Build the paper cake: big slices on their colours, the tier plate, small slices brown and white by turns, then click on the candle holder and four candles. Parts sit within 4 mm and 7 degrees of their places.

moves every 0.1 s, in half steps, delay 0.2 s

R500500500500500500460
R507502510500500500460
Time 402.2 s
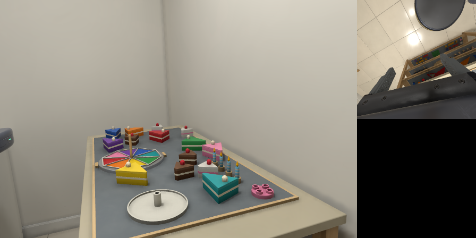C510 R343520406500600499487501599110e298425468

R517504528500500500460
R532512549500502500460
R546522570500502500460
R555530586500502500460
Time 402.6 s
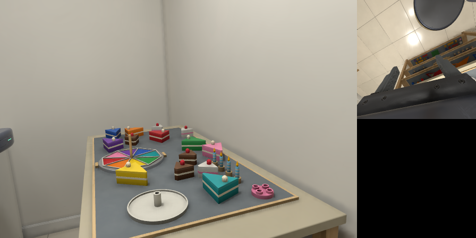C510 R347521412500600499487501599080e298424470

R563536597500502500460
R567538604501504499463
R571538609501504499500
R572538610
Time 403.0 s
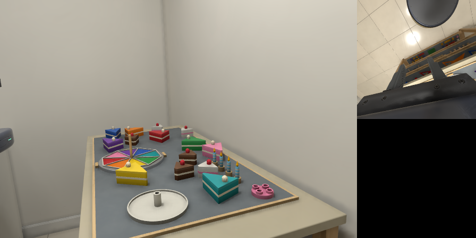C510 R361529432500600499489501599044e303425474

R571540609500502500500
R571540609501504499500
R571538609501504499500
R571538609
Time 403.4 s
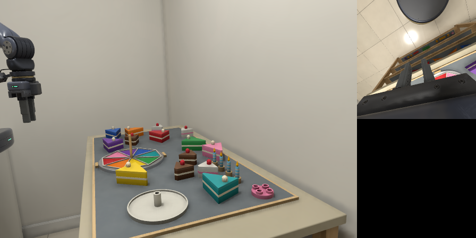C510 R375537453500600499491501600025e310426477

R574540609501502499500
R574540609501504499500
R572540607501504499500
R572540607
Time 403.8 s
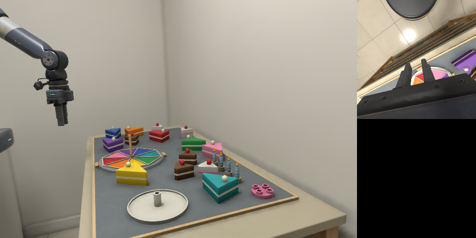C510 R391545477500600499493501600025e324431483

R572540607501502499500
R570540604501504499500
R566540600501504499500
R560538589
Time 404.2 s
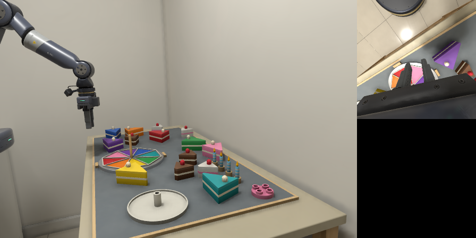C510 R407554501500600499496501600025e339441493

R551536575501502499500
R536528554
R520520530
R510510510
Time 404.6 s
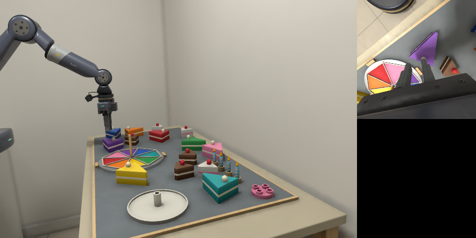C510 R419563519500600499498501600025e350453503

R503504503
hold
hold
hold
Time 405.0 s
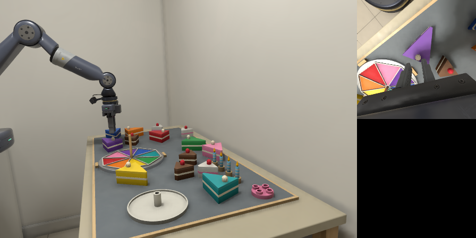C510 R421565522500600500498500600025e353457506

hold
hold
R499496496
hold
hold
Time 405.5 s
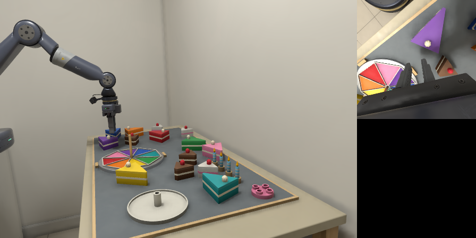C510 R421565522500600500498500600025e353457506

hold
R485498511
R472498526
R466504537
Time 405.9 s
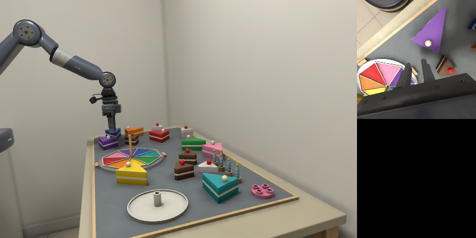C510 R421565522500600500498500600025e353457506

R465512538500502500500
R471524530
R479532519
R491534508
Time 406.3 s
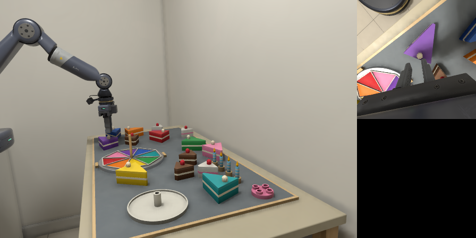C510 R414566530501600500499500600025e350455510

R496530501
R499518499
hold
hold
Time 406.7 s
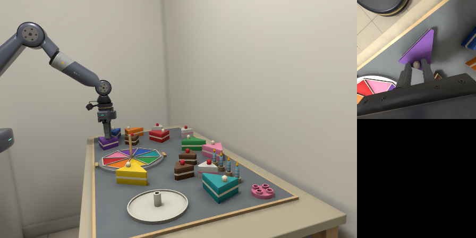C510 R412574532500600500499500600025e352458512

hold
R499498499500500500495
hold
R499498499500500500495
hold
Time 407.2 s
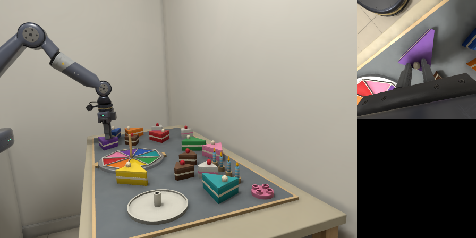C510 R412574532500600500499500600020e352459512

R499498499500500500495
hold
hold
hold
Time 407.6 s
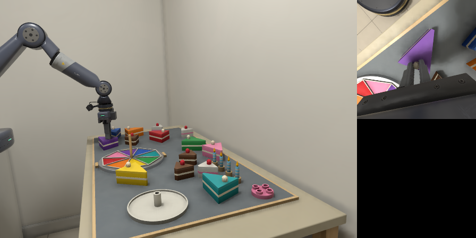C510 R413574532500600500499500600014e352459512

R499492499500500500496
R499482499500500500505
R504476493500482500500
R515476484500450500500
R526478475501426499500
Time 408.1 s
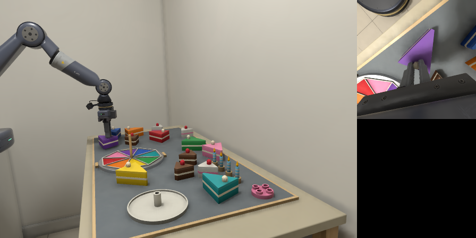C510 R413571531500600499493501600014e351457512

R531482471501414501500
R532486470500408500500
R532490470500406500500
R532492470500406500500
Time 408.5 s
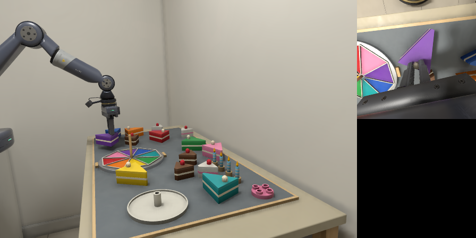C510 R419568527500600500444500583014e353458509

R532492470500406500500
R532492470501406499500
R531494471501408499500
R534494472499406499500
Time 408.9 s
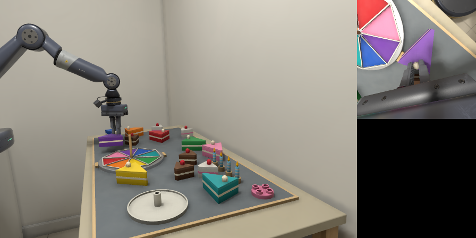C510 R427566520500600500402500518014e357462505

R534494472499406499500
R532496470500404500500
R532496470501406499500
R528500474501418499500
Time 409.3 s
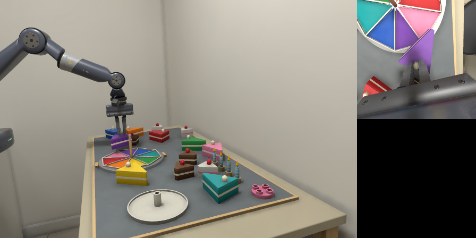C510 R434565513500600500414500449014e360467501

R519502482500442500500
R510502490500466500500
hold
hold
